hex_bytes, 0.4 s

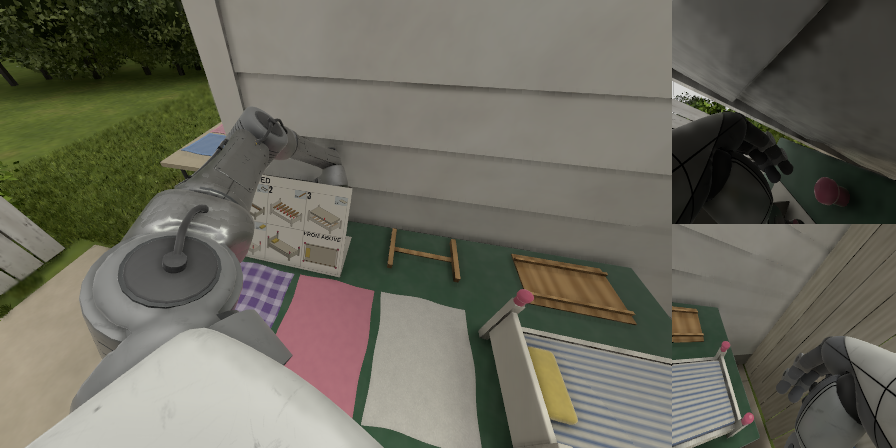R 643 215 -117, 0 100 0, 89 0 46, 59, tips 12 13 134, 25 89 136, 7 89 136, -11 89 131. L -154 615 726, -40 90 -15, 71 21 -67, 46, tips 13 -20 134, 25 -82 136, 6 -82 135, -11 -83 131. Base. Head 42 44. Camera 693, 0 70 72, 100 0 0

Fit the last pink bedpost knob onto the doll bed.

8008008008008008006DA8008008008008008008008008008008008008698008A98278717E08D3800800800800800800800800800800800800800800800800800
